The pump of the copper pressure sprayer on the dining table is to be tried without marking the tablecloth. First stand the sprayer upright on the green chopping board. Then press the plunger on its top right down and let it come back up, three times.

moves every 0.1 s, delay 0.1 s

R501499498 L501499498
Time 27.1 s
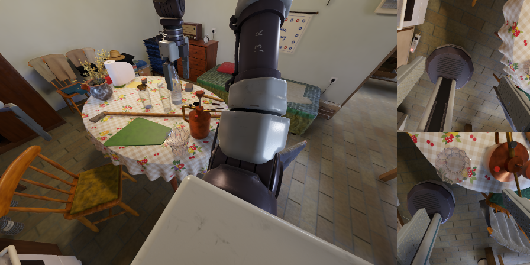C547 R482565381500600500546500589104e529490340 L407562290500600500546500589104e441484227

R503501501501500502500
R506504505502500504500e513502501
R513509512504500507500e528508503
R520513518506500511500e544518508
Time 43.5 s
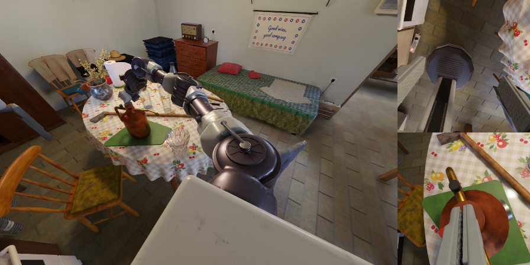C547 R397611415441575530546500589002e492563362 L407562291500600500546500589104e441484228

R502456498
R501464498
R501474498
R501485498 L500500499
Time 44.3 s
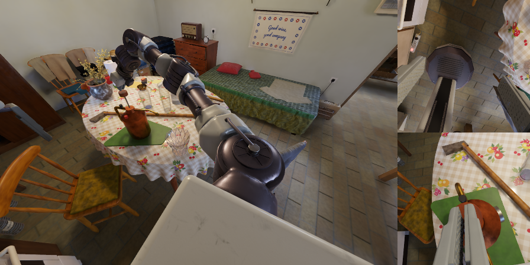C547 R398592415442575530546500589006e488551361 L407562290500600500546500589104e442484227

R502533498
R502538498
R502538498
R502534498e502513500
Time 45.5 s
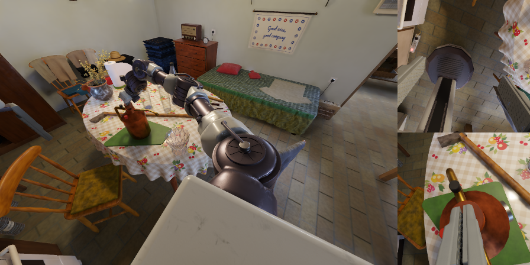C546 R396612416439573532546500589003e492565364 L406561291500600500546500589104e440484230

R503528498
R503520498
R502509498
R502492498
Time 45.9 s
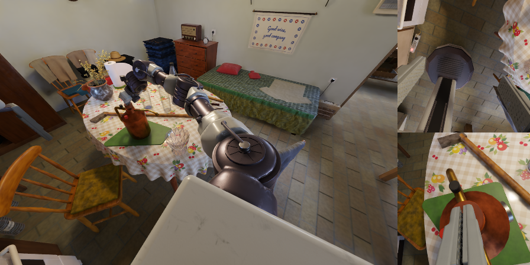C546 R396612416439573532546500589003e492565364 L406562291500600500546500589104e440485230

R502472498
R502458498
R502456498
R501464498
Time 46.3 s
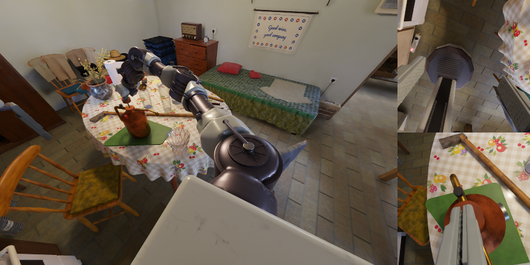C547 R397602415441575530546500589002e491558362 L407561291500600500546500589104e442484228

R501473499
R501484499
R501494498
R501506497
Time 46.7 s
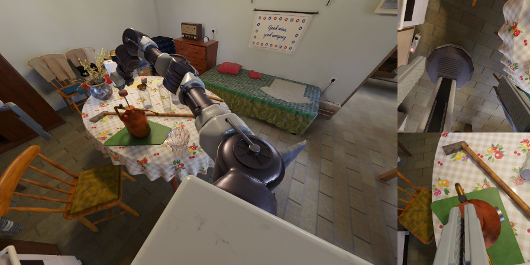C547 R398591415442575530546500589006e488550361 L407561290500600500546500589104e442484227

R501516497
R501527498
R502534498
R502540498
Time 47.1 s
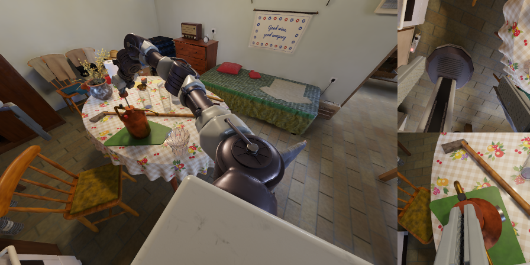C547 R397596415441575530546500589004e489554362 L407561290500600500546500589104e442484227

R502541498
R502536498
R502534498
R502531498
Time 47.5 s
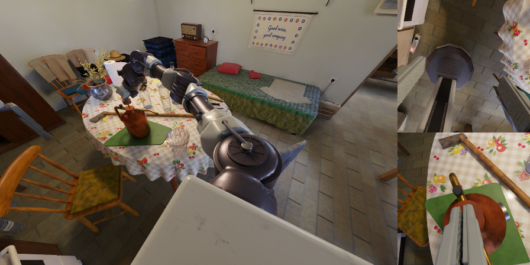C547 R397607415440574531546500589003e491562363 L407561291500600500546500589104e441484228

R502528498
R502525498 L500500500
R502525498e496505498
R502528498
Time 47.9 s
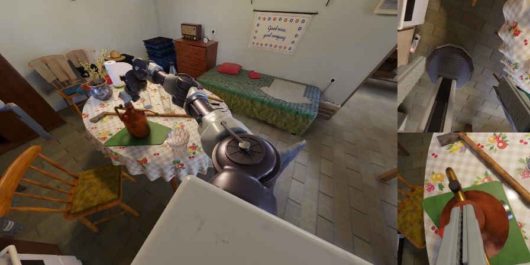C547 R397612416440573531546500589003e492566363 L407561291500600500546500589104e441484229

R502530498
R502531498
hold
hold
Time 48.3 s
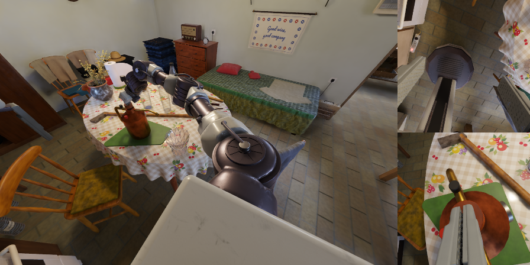C546 R396612417439572532546500589003e492565364 L406561291500600500546500589104e440485230

R502523498
R502513498
R502497498
R501479498
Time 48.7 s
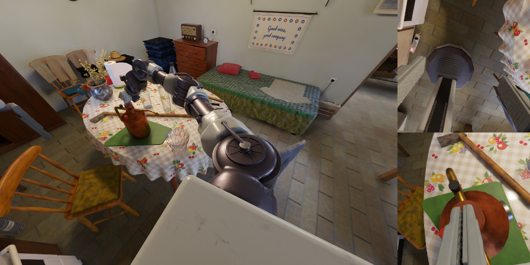C547 R396612416440573531546500589003e492564364 L406561291500600500546500589104e440484230

R501465498
R501458498
R502456498 L501499497
R503456497500500500540
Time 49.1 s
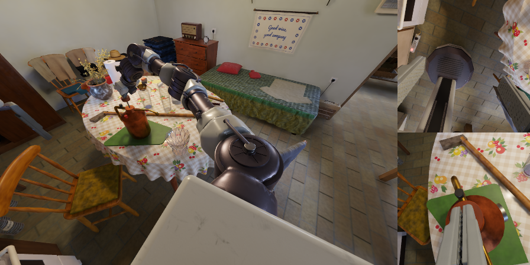C547 R397599415441575530546500589002e490556362 L407561291500600500546500589104e442484228

R510458493502500503540
R520458488504500507540
R531464484505500510540
R535470482505500512540
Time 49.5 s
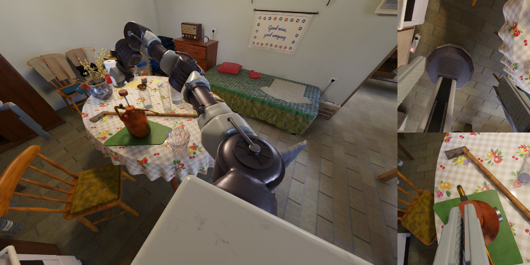C547 R401583413439572532546500589006e496550364 L407561290500600500546500589104e442483227

R529479483505500510540e548512509
R519486487504499507540
R508493492501499503540
R503497496500499501540 L499501499
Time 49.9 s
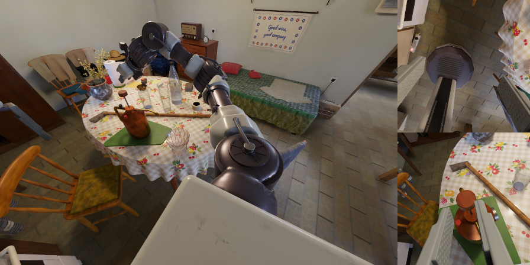C547 R412574407430561537546499589034e514555368 L407561290500600500546500589104e441484227

R500499498500500500540
R501499498500500500540
R501499498500500500540
R502498498500500501534
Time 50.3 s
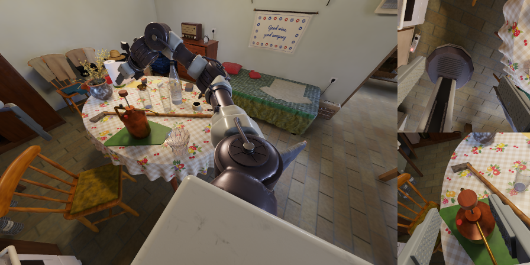C547 R413574406429560537546500589070e516556368 L407562290500600500546500589104e442484227

hold
R500499498500500500500 L500500498
hold
R500499498
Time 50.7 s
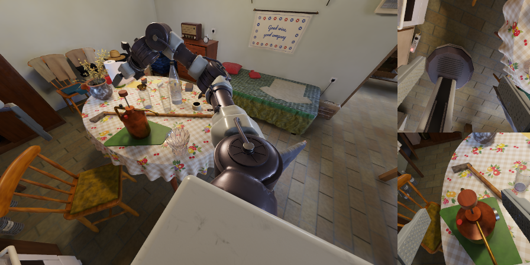C547 R413574407429560537546500589104e516556368 L407562290500600500546500589104e441484227

hold
hold
R501499499
hold
R501499499
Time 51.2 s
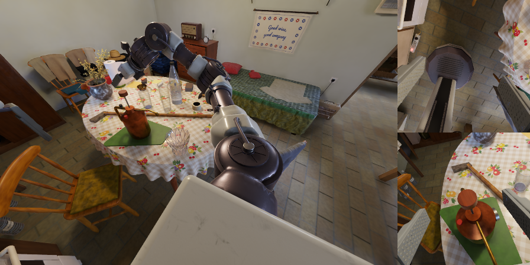C547 R413574407429560537546500589104e516556368 L407562290500600500546500589104e441484227

hold
hold
hold
hold
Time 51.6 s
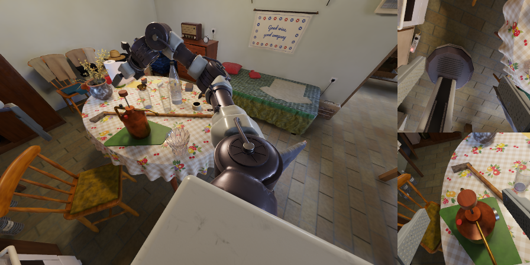C547 R413574407429560537546500589104e516556368 L407562290500600500546500589104e441484227

hold
hold
hold
hold
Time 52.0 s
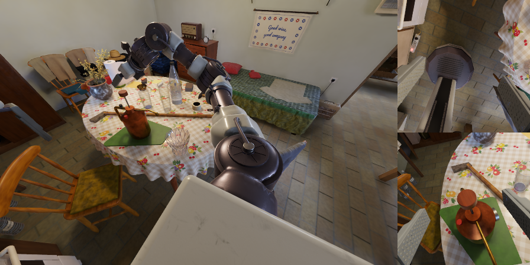C547 R413574407429560537546500589104e516556368 L407562290500600500546500589104e441484227

done
